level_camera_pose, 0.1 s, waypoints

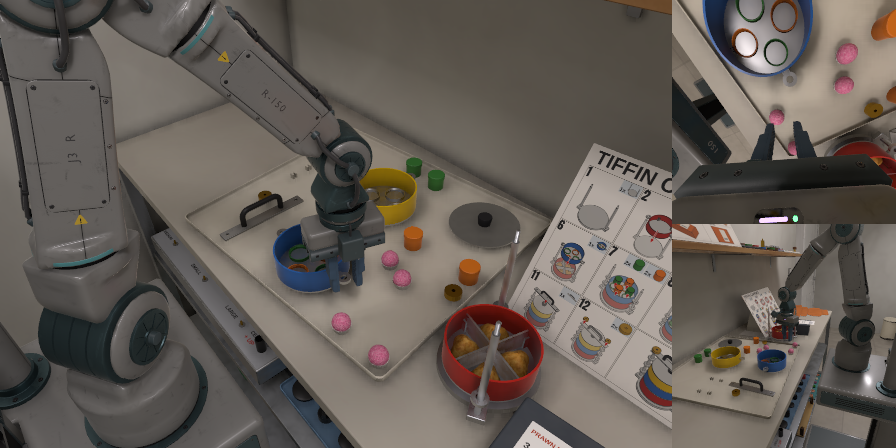R -14 567 542, 1 100 -3, 95 0 32, 26. Base. Camera 668, -3 64 77, 100 5 0
R497642385501600497595500532026 B500500500

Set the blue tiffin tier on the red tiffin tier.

R475643401500600499579500561026
